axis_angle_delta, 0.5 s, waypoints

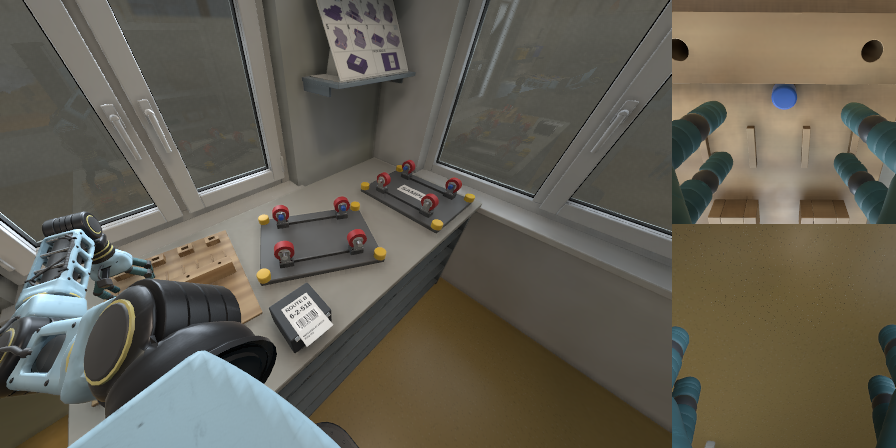R 173 -338 573, 1 0 -100, 99 16 1, 112, tips 19 -66 131, 19 66 131, -19 66 131, -19 -66 131. L -28 731 712, 0 1 -100, -98 21 0, 69, tips 19 42 131, 19 -43 131, -19 -43 131, -19 42 131. Base. Head 44 41. Camera 110 60 1266, 54 53 -65, 70 -72 0

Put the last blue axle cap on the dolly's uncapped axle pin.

right thumb: 0.0 0.0 0.0; index: 0.0 0.0 0.0; middle: 0.0 0.0 0.0; ring: 0.0 0.0 0.0
left position: 0.0 -0.2 -2.7; rotation: -0.52 0.48 0.71 0.7; gripper: 7.0; thumb: 0.0 0.0 0.0; index: 0.0 0.0 0.0; middle: 0.0 0.0 0.1; ring: 0.0 0.1 -0.1
base: 0.0 0.0 0.0
head: -0.2 0.1
